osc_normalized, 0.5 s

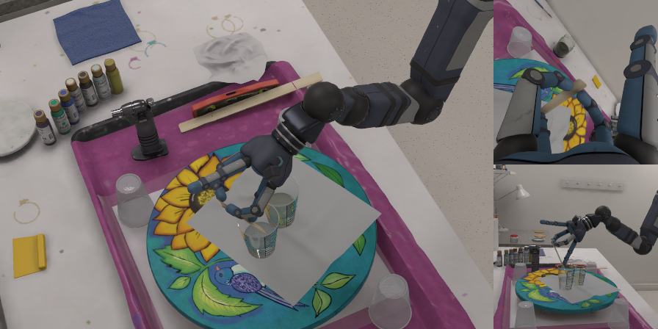R 534 -181 282, 82 -28 -50, -32 -95 0, 13, tips 0 -16 133, 104 0 138, 0 13 133, -102 0 139. Base. Camera 1085 429 1472, -43 -42 -80, -62 78 -8

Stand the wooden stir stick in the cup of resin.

[-0.021, 0.006, -0.270, 0.011, 0.035, -0.002, 1.00, 0.000, 0.000, 0.000, 0.000, 0.000, 0.000, 0.000, 0.000, 0.000, 0.000, 0.000, 0.000, 0.000, 0.000, 0.000]
